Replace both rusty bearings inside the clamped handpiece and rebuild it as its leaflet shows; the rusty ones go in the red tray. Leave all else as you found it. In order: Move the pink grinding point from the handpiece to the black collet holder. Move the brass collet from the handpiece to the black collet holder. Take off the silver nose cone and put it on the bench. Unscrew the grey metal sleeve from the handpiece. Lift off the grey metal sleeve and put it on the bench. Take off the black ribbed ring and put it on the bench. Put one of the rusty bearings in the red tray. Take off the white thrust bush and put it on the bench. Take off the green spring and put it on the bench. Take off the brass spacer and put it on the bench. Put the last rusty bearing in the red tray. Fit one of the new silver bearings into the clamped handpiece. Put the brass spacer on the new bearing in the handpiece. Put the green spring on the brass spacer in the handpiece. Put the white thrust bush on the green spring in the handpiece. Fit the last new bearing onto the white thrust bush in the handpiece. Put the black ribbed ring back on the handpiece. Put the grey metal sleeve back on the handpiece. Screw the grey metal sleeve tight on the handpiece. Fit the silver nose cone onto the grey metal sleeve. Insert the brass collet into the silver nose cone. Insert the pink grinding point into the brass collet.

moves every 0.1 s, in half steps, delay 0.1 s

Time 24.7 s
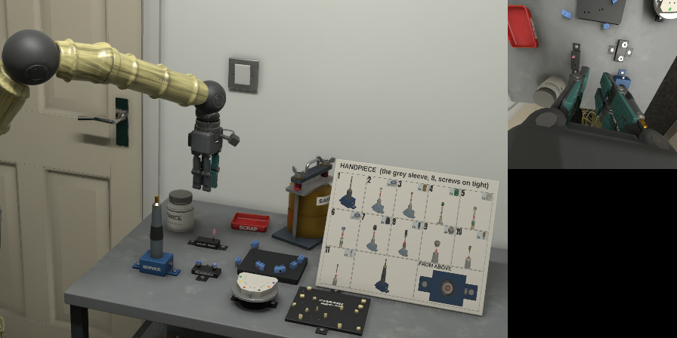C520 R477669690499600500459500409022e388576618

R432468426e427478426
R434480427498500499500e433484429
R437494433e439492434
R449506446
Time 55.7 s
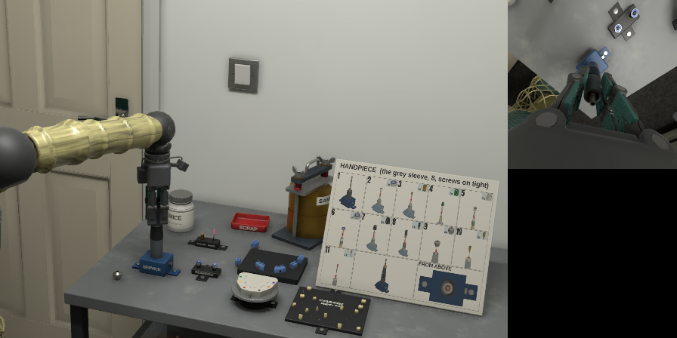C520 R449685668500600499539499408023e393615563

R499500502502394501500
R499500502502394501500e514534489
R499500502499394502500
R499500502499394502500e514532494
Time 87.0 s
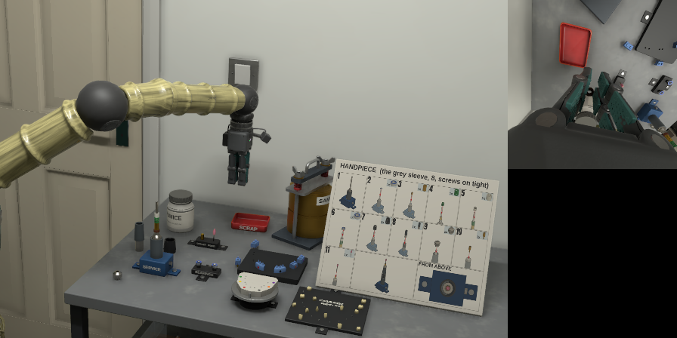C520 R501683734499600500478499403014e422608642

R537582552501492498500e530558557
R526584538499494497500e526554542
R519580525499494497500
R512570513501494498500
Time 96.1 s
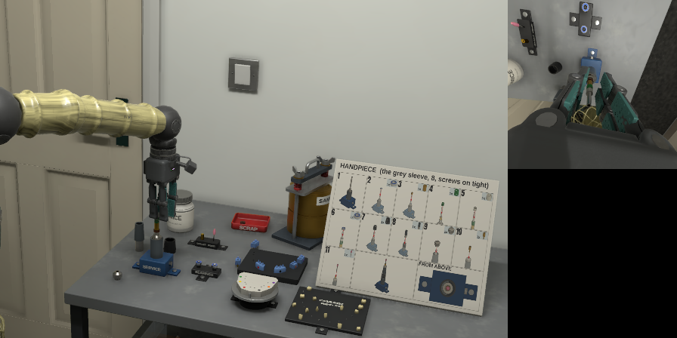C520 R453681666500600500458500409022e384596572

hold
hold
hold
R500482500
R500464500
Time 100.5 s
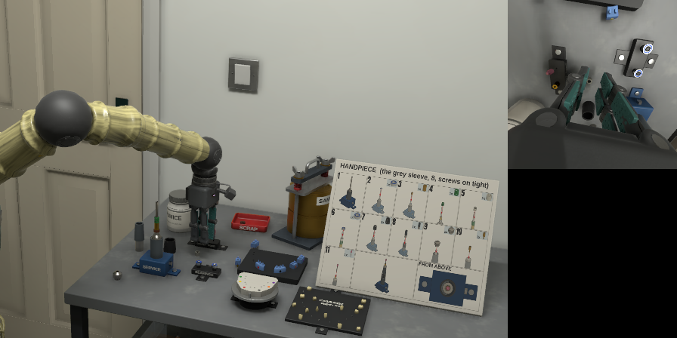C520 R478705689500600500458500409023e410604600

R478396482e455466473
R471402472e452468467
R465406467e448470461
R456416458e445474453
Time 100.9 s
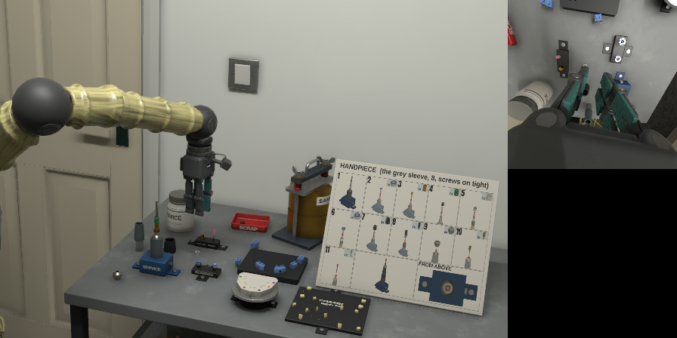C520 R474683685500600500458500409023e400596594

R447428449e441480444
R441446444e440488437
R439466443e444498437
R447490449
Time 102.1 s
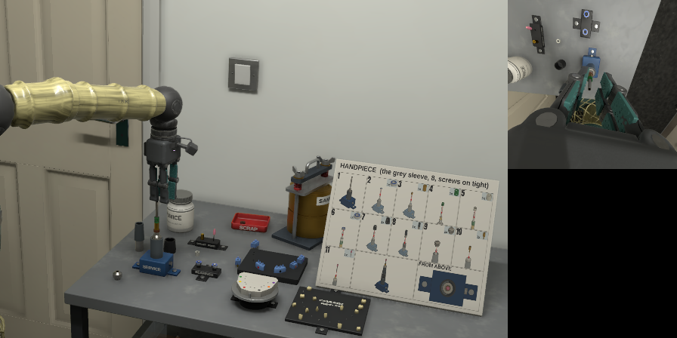C520 R454669666500600500458500409023e380593573

R499542502e513514493
R499548502e517518493
R499550502
R499544502
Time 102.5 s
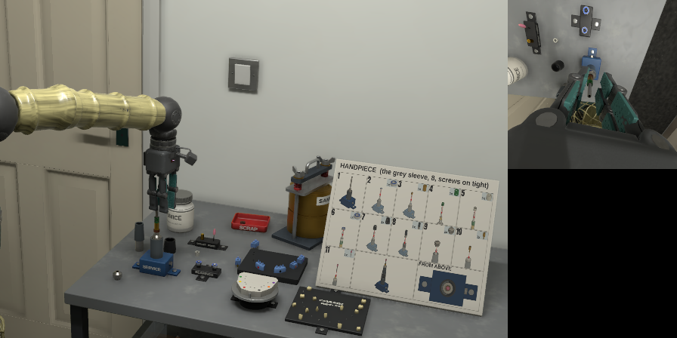C520 R453677666500600500458500409023e383596572

R499532502
R500520500
R500510500
hold
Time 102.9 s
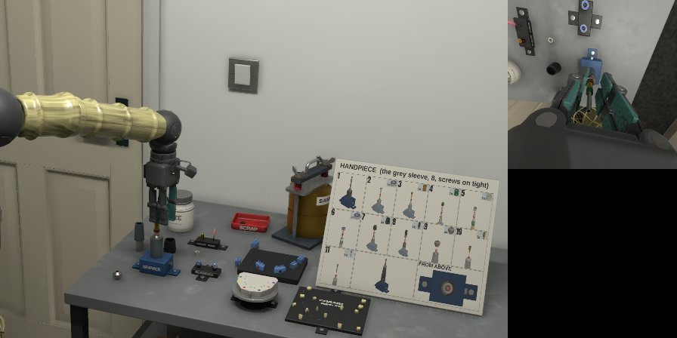C520 R453684666500600500458500409023e384597572

hold
R499500502500500500485
hold
hold
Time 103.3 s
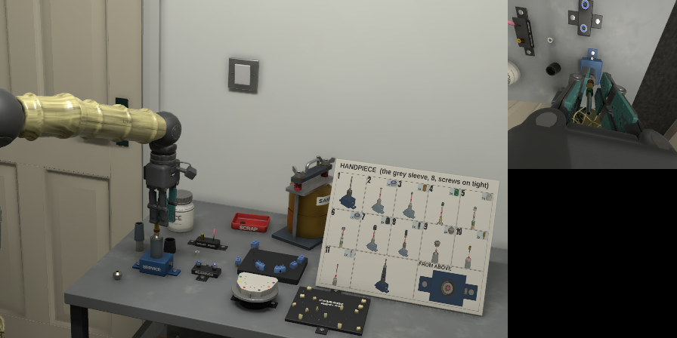C520 R453685666500600500458500409013e385597572

hold
hold
hold
R500484500
R500466500e491496496
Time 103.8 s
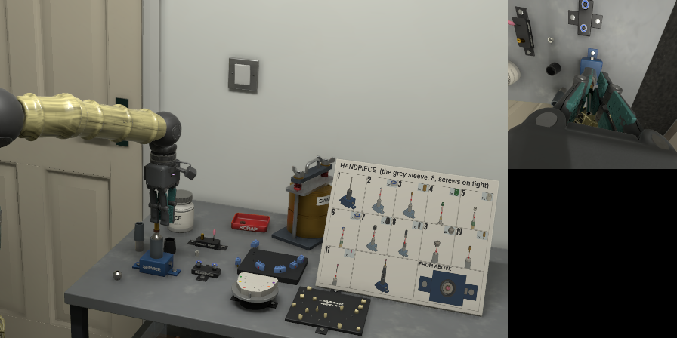C520 R453685666500600500458500409011e385597572

R497450501e487494496
R499444502e485488499
R499442502e484486501
R501444498500500500500
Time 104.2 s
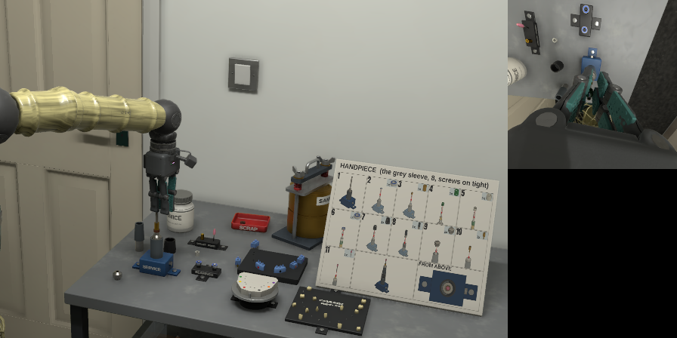C520 R453676666500600500458500409011e382595572

R511456487
R523472471
R537498452
R547524436e508532470
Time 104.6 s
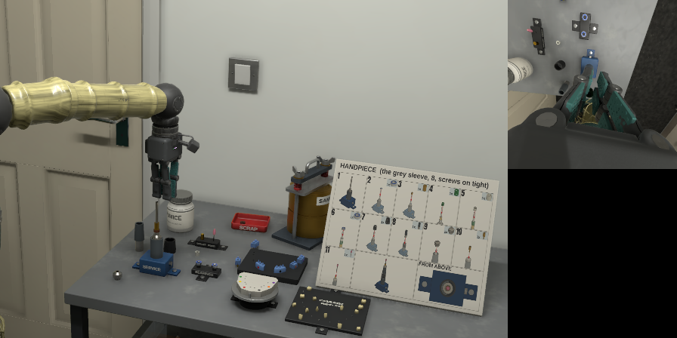C520 R456666663500600500458500409011e379594571

R550552436e516540468
R544574444e519540471
R535586457e520538478
R526594466e521538484
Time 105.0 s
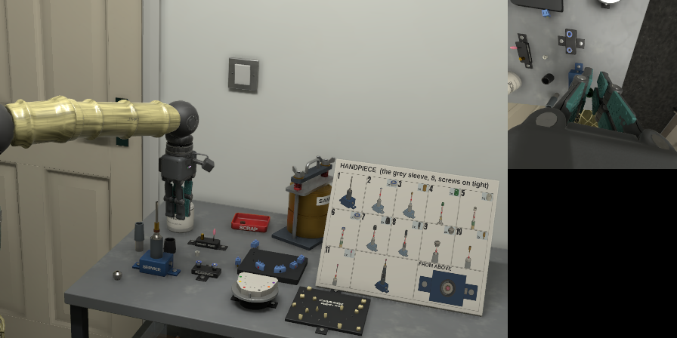C520 R466676650499600500458500409011e382602565

R520598474e522536487
R514602480e523536489
R510596489e525532495
R505590494e524530496
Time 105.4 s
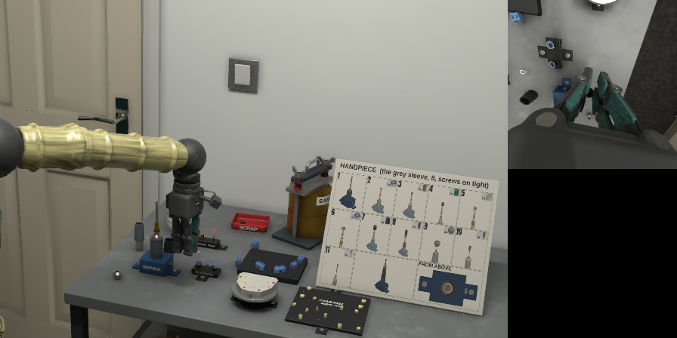C520 R471697644499600500458500409011e388610562

R503576499e521524499
R500562500e518520500
R500544500
R499532502
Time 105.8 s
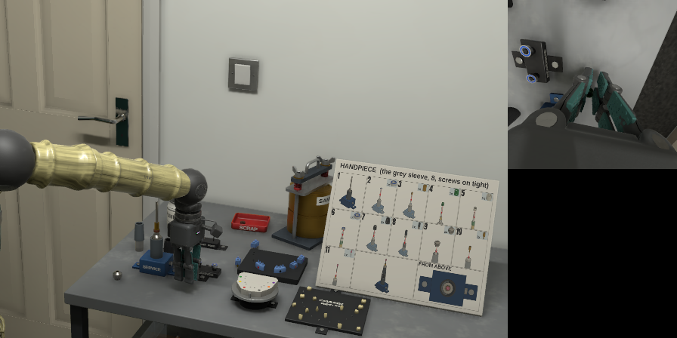C520 R472714643500600500458500409011e392615562

R499520502
R499512502
R500506500
hold
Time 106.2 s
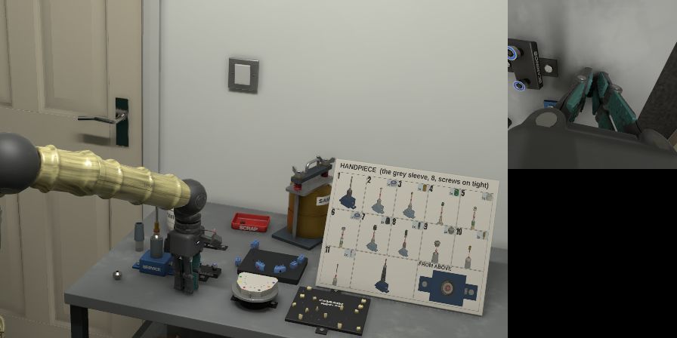C520 R471719643500600500458500409011e394616563

hold
R500500500
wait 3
R499500502500500500511
hold
hold
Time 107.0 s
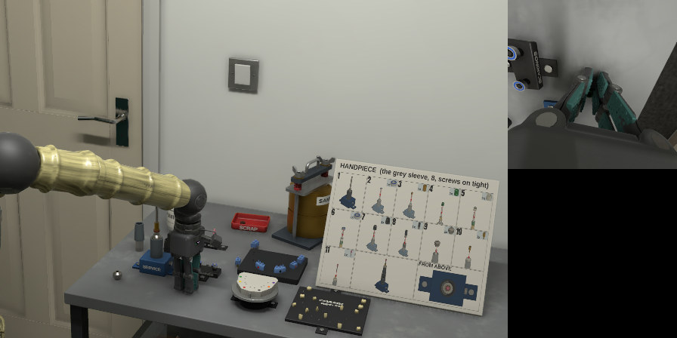C520 R472719643500600500458500409012e394616563

hold
R500494500
R500482500
R499464502
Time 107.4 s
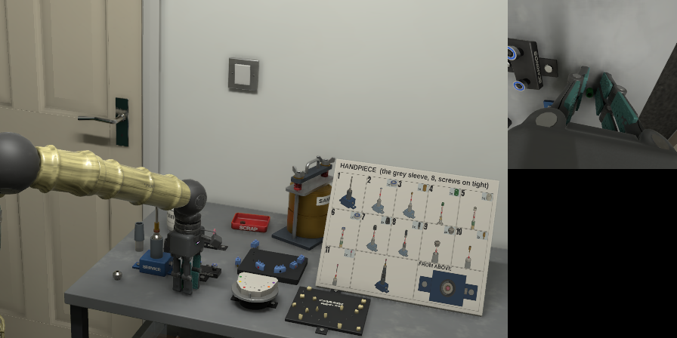C520 R472719643500600500458500409022e394616563

R499442502e482484496
R498424504e478480496
R495410506e474472498
R490400511e472468502
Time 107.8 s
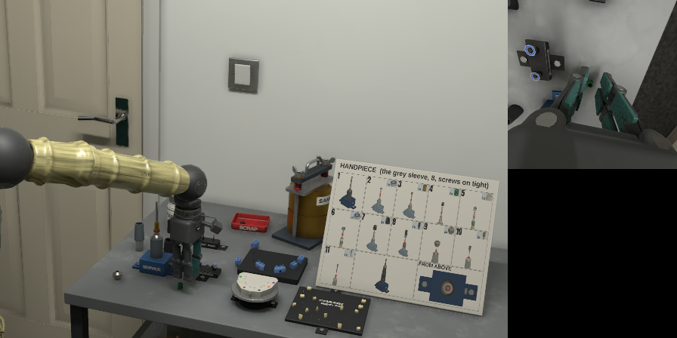C520 R472708643500600500458500409022e390613562

R488398516e474466507
R485400521e477464511
R479404528e478462513
R473408536e479462519
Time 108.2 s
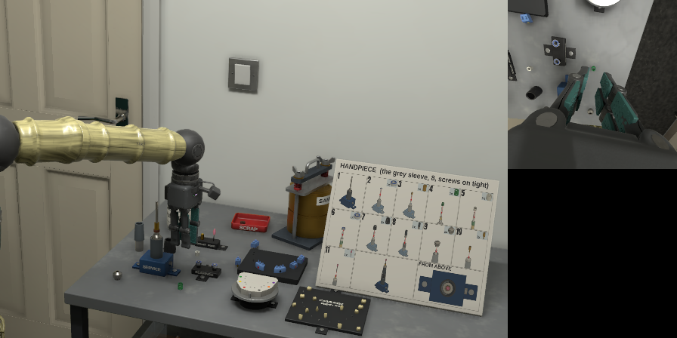C520 R469686646500600500458500409022e385606563

R464418545e480462522
R459430556e483462525
R455450558e488466528
R458474557e492474525
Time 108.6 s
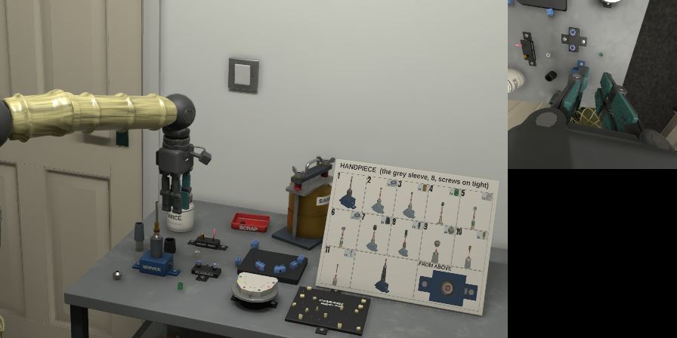C520 R462669655500600500458500409022e380597568

R464498549e499482520
R474512534e503492513
R487520518e504500504
R497518505
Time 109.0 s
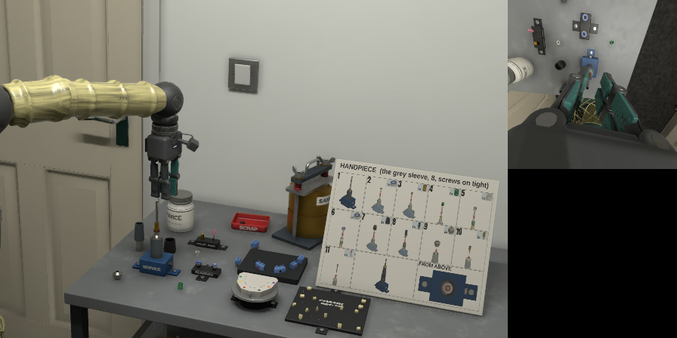C520 R454667665500600500458500409022e379593572

R500510500
hold
hold
hold
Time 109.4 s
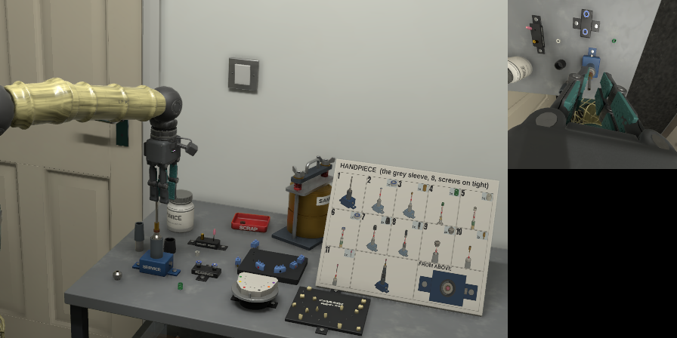C520 R454669665500600500458500409022e380593572

R499516502
R499534502
R499552502e514512498
R501560503500502500500e520516496
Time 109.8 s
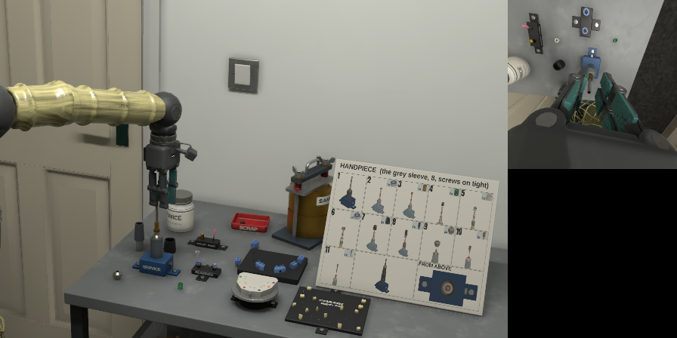C520 R454674666500600500458500409022e381594572

R500562500e519516498
R500556500e516514499
R499544502e513512500
R499528502
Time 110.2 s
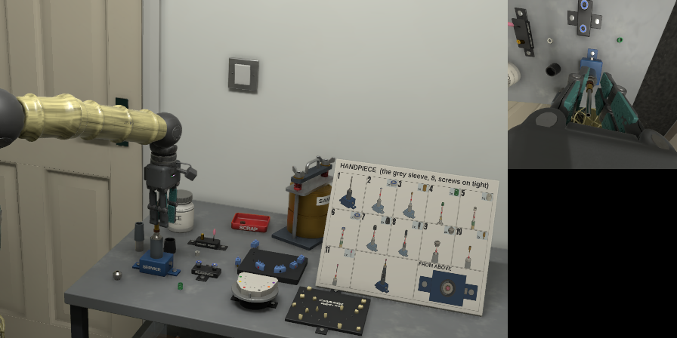C520 R454687666500600500457500410022e385597572

R499514502
hold
hold
R500498500500500500486
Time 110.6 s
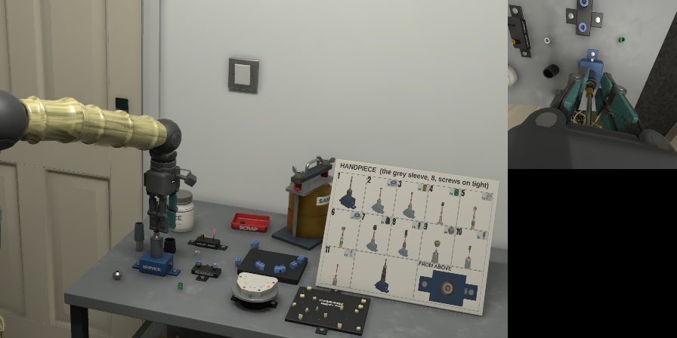C520 R454689666500600500457500410022e386598572

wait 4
R499500502500500500497
hold
hold
R500484500
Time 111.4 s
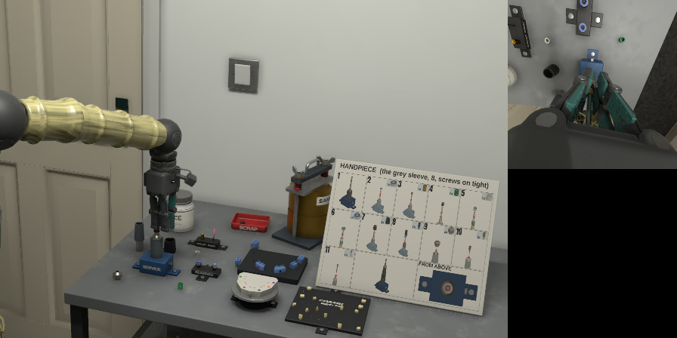C520 R454689666500600500457500410011e386598572

R500466500
R499448502e486490497
R499438502e483488498
R500436500e482486500
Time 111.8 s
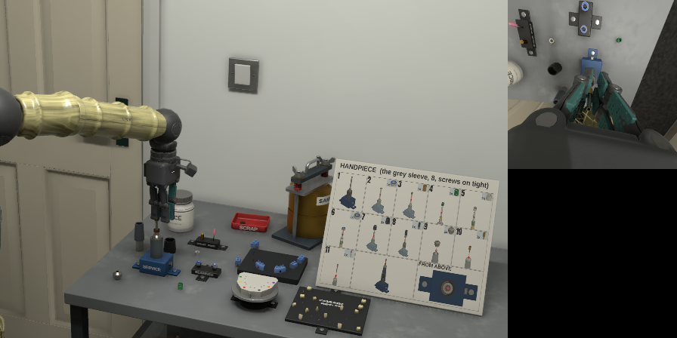C520 R454681666500600500458500409011e384597572

R500436500e483484503
R498442499e483486498
R496452489e483492494
R491474464e475506470
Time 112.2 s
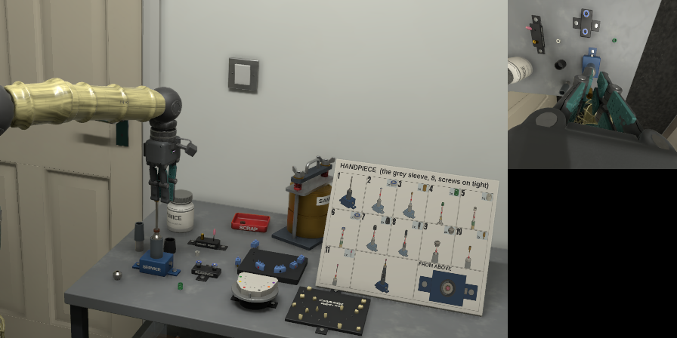C520 R453668665500600500457500409011e380593572

R484498438e468522448
R481530421e468536435
R484560420e473546433
R486584435e485550441
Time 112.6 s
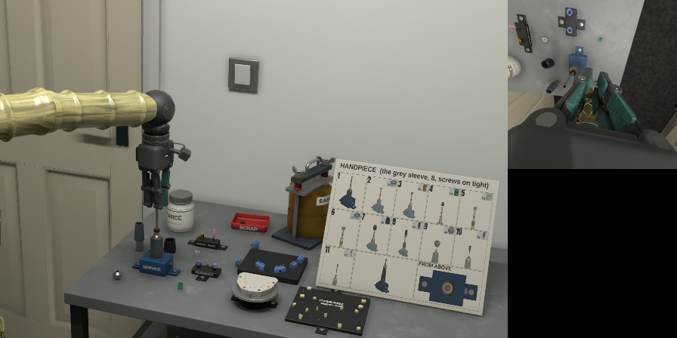C520 R450670652500600501457501409011e374598562

R487594449e493550452
R489600463e503546463
R494604472e511542474
R495604482e517534484
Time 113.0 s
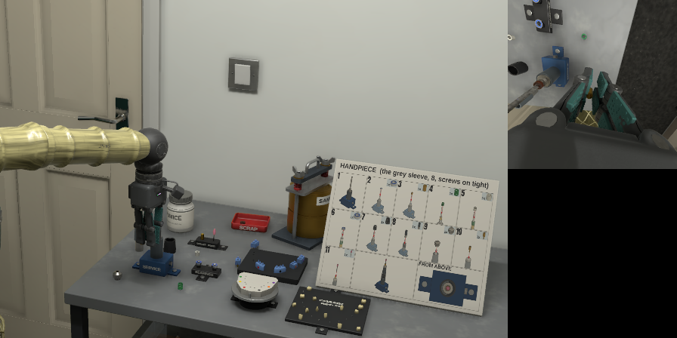C520 R448691641500600501458500409011e372608551

R496598489e521530490
R498584495e521524497
R498570499e520520501
R500552500e515514501
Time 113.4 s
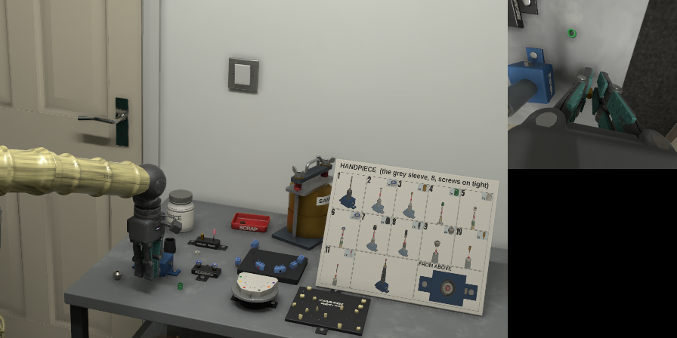C520 R447711639499600500457500410011e377615549

R499536502e513510502
R499520502
R499514502
hold
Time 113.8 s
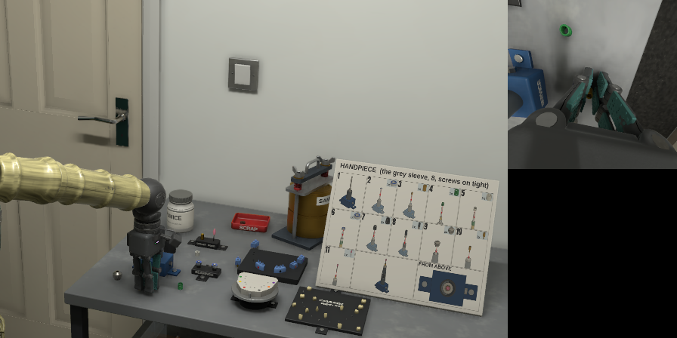C520 R448719639500600500457500409011e380617550

hold
R500500500
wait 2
R499500502
R499500502500500500512
hold
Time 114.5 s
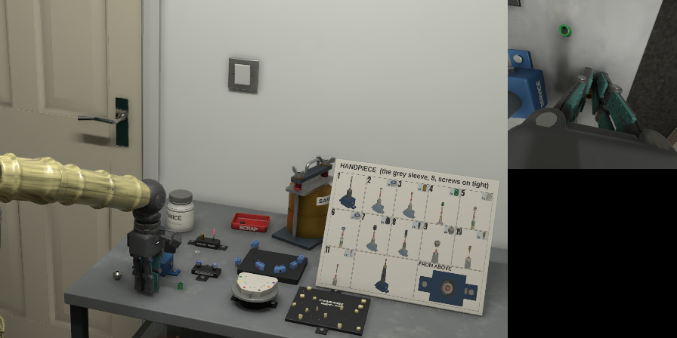C520 R448719639500600500457500409011e380618550

hold
hold
R499492502
R499480502
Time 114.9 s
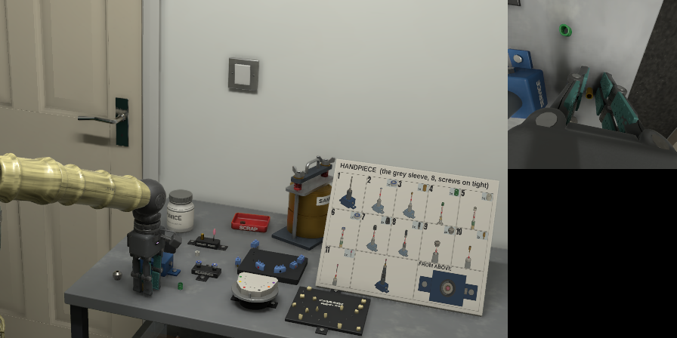C520 R448719639500600500458500409023e380618550

R500460500
R500436500e479486494
R499414502e473482496
R499400502e470474498
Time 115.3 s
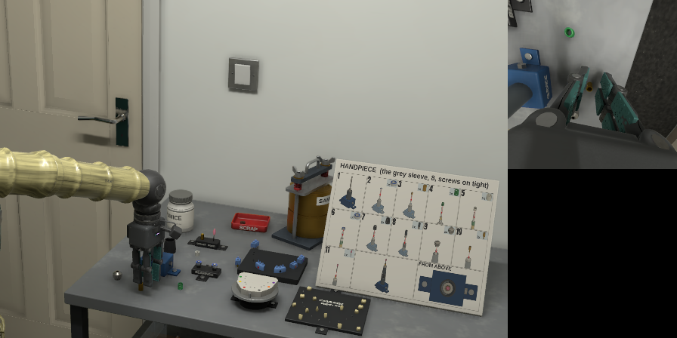C520 R448711639500600501457500409023e377615549

R500390504498500499504e471468504
R500388509e475466510
R503390513e479462516
R505392522e488458525
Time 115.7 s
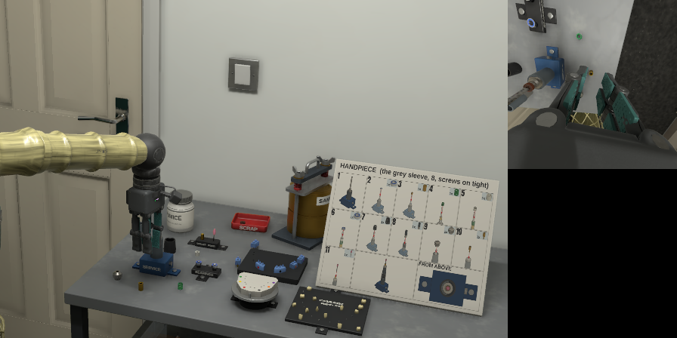C520 R448688640501600500458500409027e370609549

R508398538e499454538
R514416563
R519440583
R521470589e538456572
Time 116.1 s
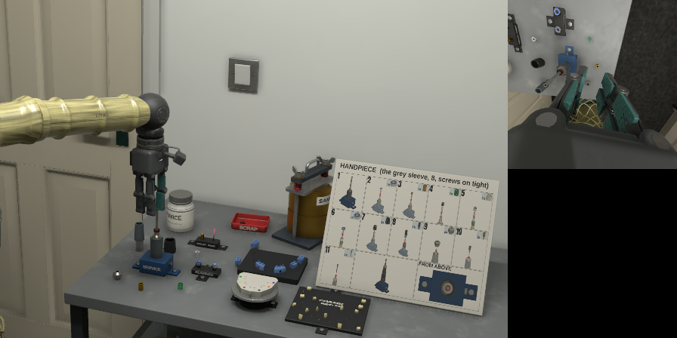C520 R449667647500600500458500409027e370599558

R518496580e539474560
R514518558
R509530536
R505530518
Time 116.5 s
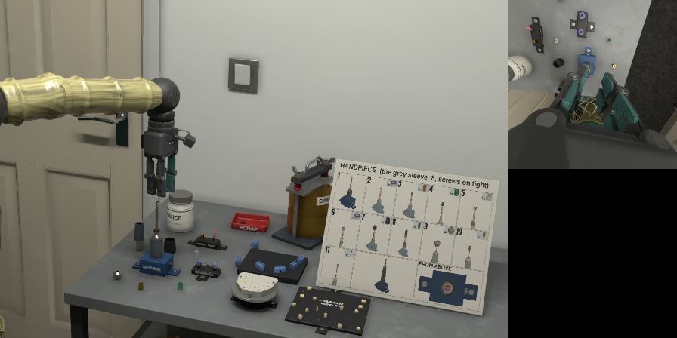C520 R453664664500600499458499409027e377592572

R500524504
hold
hold
hold
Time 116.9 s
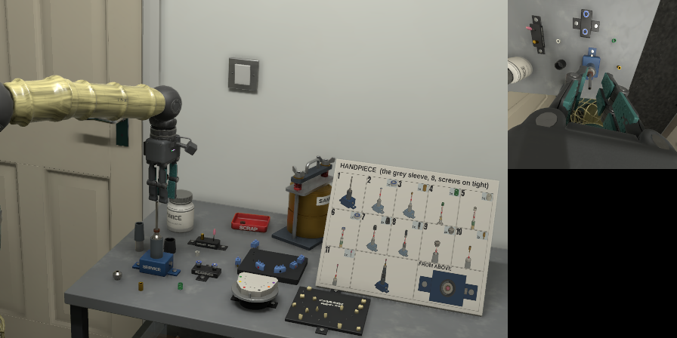C520 R453669666500600500458500409027e379592573

R500514500
R500530500
R500544500e514516494
R502550501
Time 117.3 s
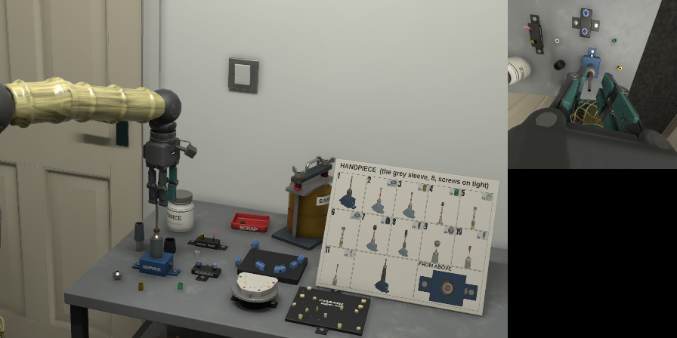C520 R453672666500600500458500409027e380593573

R500554500
R499556502
R499552502e517516497
R499546502
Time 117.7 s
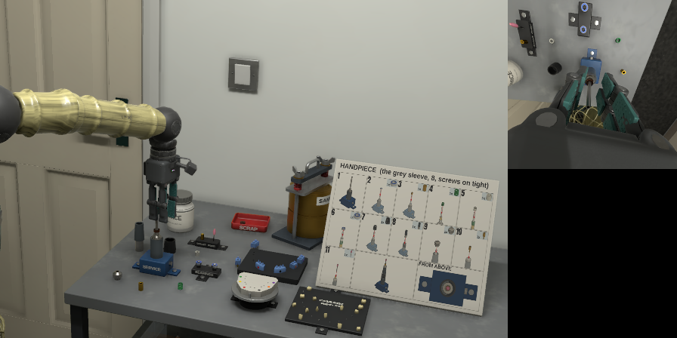C520 R454683666500600500458500409027e384596573

R500536500
R500522500
hold
R499502502
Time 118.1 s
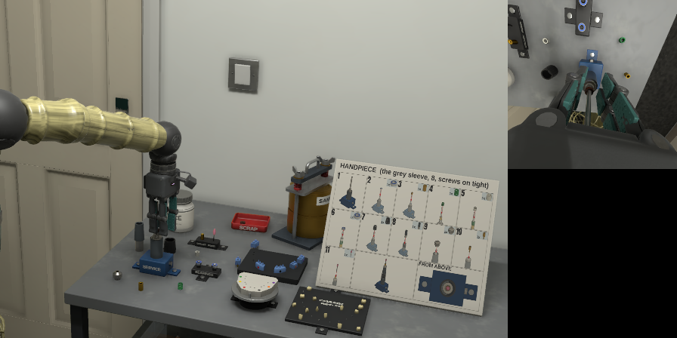C520 R454691666500600500458500409027e386598573

R500500500500500500473
hold
hold
hold
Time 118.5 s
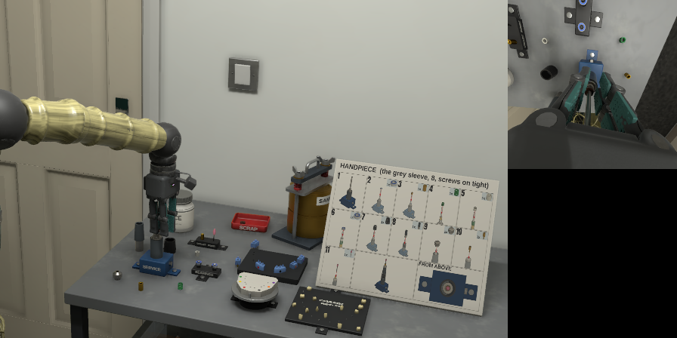C520 R454692666500600500458500409015e386598573

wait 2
R499494502
R499490502
R499486502
R499482502
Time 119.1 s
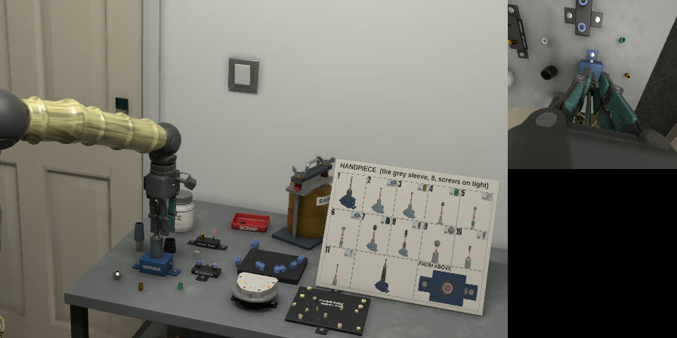C520 R454692666500600500458500409014e386598573

hold
hold
R499480502
R499478502
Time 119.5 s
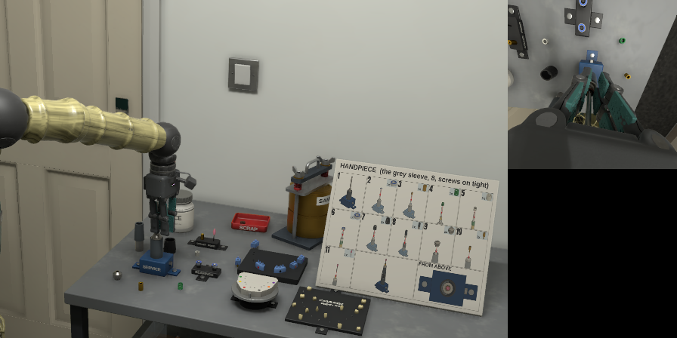C520 R454692666501600499458500409014e386597573

R497478501
hold
hold
hold
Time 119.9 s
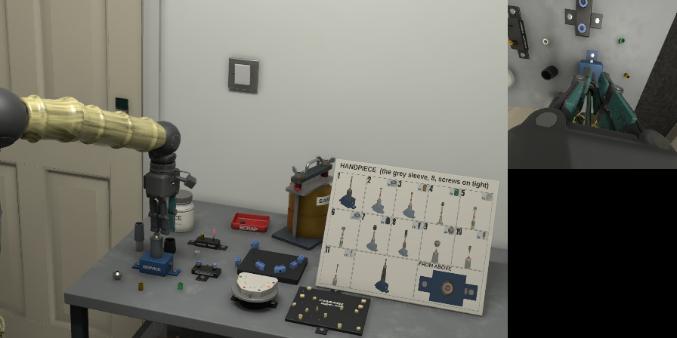C520 R454691666501600499458500409014e386597573

R499470502
R497454501e490498493
R497498501500500500500
R497498501
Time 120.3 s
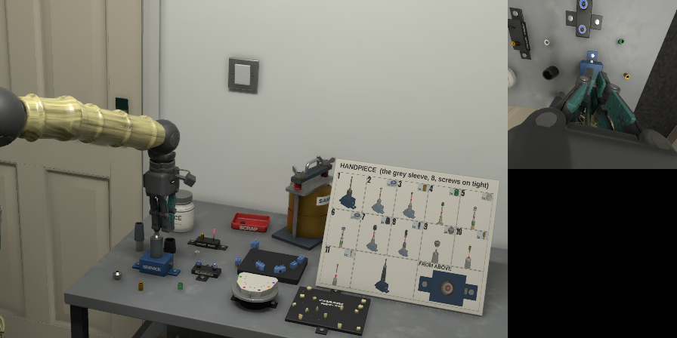C520 R454690666502600499457500410006e385597573

hold
hold
hold
R499498502500500500500
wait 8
R499500502500500500520
hold
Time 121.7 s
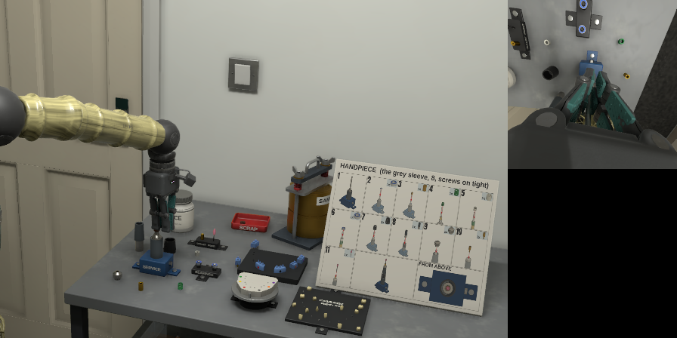C520 R454690666502600499457500410006e385596573

hold
hold
R497500501
R488502505501500503500
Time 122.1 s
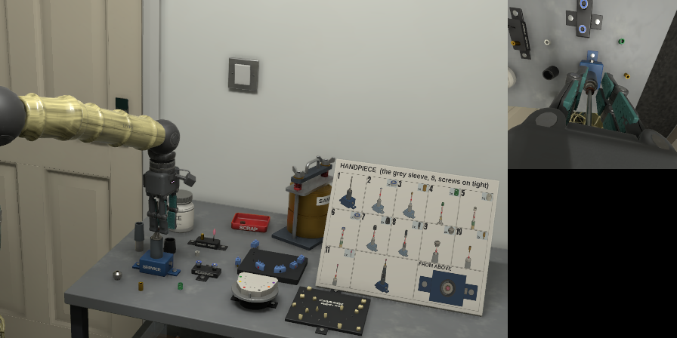C520 R454690666502600499457500410027e385596573

R479506510500498504500
R478508509
R482508509501500503500
hold
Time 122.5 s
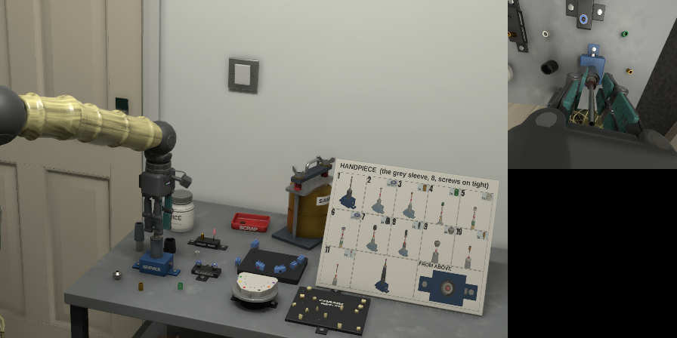C520 R450691667500600499458499409027e385596574

R497502501
R498500499500500500473
hold
R499498502
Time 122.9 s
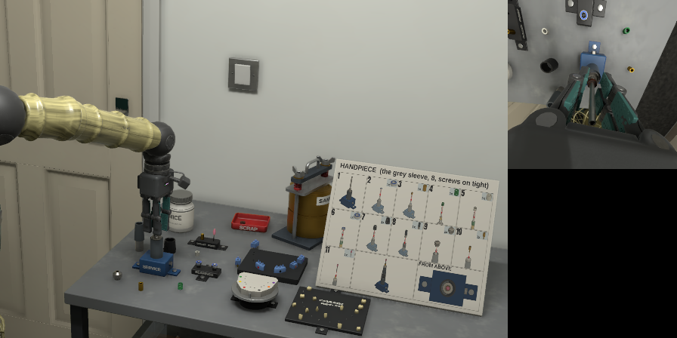C520 R449692668499600500458500409013e385596574

hold
hold
hold
R497494501
R497488501
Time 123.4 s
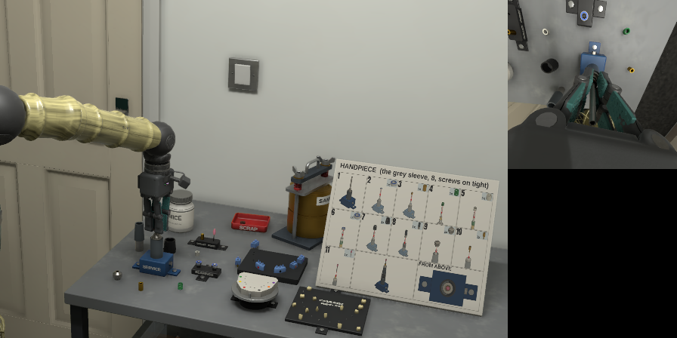C520 R449692668499600500458500409010e385596574

R497482501
R497476501
hold
hold
